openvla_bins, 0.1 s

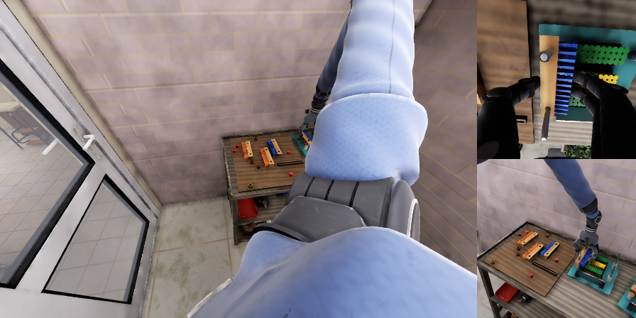R 462 -158 1080, 0 71 71, 98 -12 12, 54, tips 0 -39 177, 15 37 178, -15 37 178. Base. Head -46 44. Camera 735, 0 -71 -71

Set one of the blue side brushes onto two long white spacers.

128 125 124 128 128 128 99 128 125 128 128 129 128 128 129 128 128 128 128 128 128
